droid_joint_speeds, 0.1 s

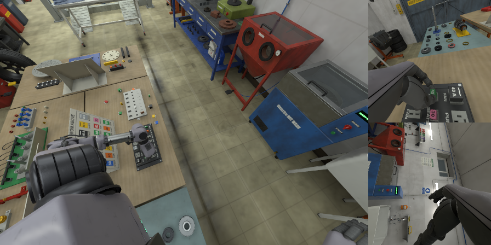R joints -11 52 135 154 46 -163, 508 -376 1269, 72 -62 -30, 67 53 52, 96, tips 15 -12 123, 26 105 124, 5 106 125, -16 106 122, -40 102 103. L joints -36 44 109 75 -75 -77, 124 372 910, -31 5 -95, -9 99 8, 1, tips 15 -35 124, 21 -58 125, 5 -45 63, -12 -43 56, -28 -41 50. Torso joints 667. Base. Camera 201 51 1763, 31 38 -87, 78 -63 0

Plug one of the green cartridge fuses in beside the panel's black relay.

[0.00, 0.00, 0.00, 0.00, 0.00, 0.00, 0.00, 0.000, 0.000, 0.000, 0.000, 0.000, 0.000, 0.000, 0.000, 0.000, 0.000, 0.000, 0.000, 0.000, 0.000, 0.000, 0.03, -0.03, -0.03, -0.02, -0.03, -0.02, 1.00, 0.000, 0.000, 0.000, 0.000, 0.000, 0.000, 0.000, 0.000, 0.000, 0.000, 0.000, 0.000, 0.000, 0.000, 0.000, 0.000, 0.000, 0.000, 0.00]
